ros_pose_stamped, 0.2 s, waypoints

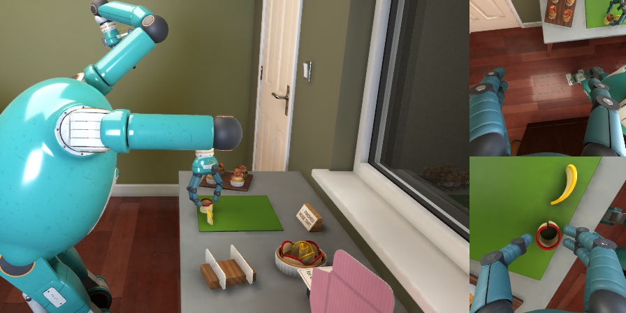R 435 -48 47, 4 -13 -99, -98 -20 -1, 49, tips 0 -33 146, 12 33 147, -12 33 147. L 244 429 415, 35 -14 -93, -38 -92 0, 126, tips 0 75 145, 12 -74 147, -12 -74 147. Base. Camera 15 -1357 634, 35 89 -30, 94 -35 5
right_pose: {position: {x: 0.4353, y: -0.0483, z: 0.0469}, orientation: {x: 0.773, y: -0.631, z: 0.056, w: 0.039}}
right_gripper: {position: 0.0488}
right_thumb: {thumb_x: 0.0000, thumb_y: -0.0332, thumb_z: 0.1457}
right_index: {index_x: 0.0115, index_y: 0.0326, index_z: 0.1472}
right_middle: {middle_x: -0.0115, middle_y: 0.0326, middle_z: 0.1469}
left_pose: {position: {x: 0.2435, y: 0.4288, z: 0.4155}, orientation: {x: 0.963, y: -0.191, z: 0.186, w: 0.036}}
left_gripper: {position: 0.1261}
left_thumb: {thumb_x: 0.0000, thumb_y: 0.0752, thumb_z: 0.1454}
left_index: {index_x: 0.0115, index_y: -0.0741, index_z: 0.1465}
left_middle: {middle_x: -0.0115, middle_y: -0.0741, middle_z: 0.1465}
base: {forward: 0.0000, left: 0.0000, turn_left: 0.000}

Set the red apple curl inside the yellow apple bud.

right_pose: {position: {x: 0.4353, y: -0.0483, z: 0.0413}, orientation: {x: 0.773, y: -0.631, z: 0.056, w: 0.039}}
right_gripper: {position: 0.0489}
right_thumb: {thumb_x: 0.0000, thumb_y: -0.0333, thumb_z: 0.1457}
right_index: {index_x: 0.0115, index_y: 0.0327, index_z: 0.1472}
right_middle: {middle_x: -0.0115, middle_y: 0.0327, middle_z: 0.1468}
left_pose: {position: {x: 0.2433, y: 0.4286, z: 0.4153}, orientation: {x: 0.963, y: -0.191, z: 0.186, w: 0.036}}
base: {forward: 0.0000, left: -0.0002, turn_left: 0.000}
